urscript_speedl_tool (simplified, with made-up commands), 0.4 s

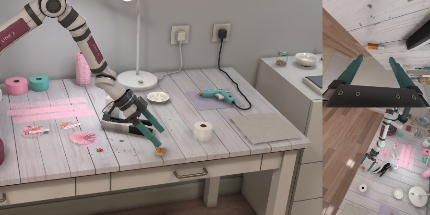R 38 834 1447, 69 72 -7, 10 0 99, 80. Camera 889, 2 45 89, 100 -5 0

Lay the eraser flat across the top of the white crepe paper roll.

speedl(in_tool([0.010, -0.002, 0.012, 0.00, 0.00, 0.00]), a=5)
rq_move(0)
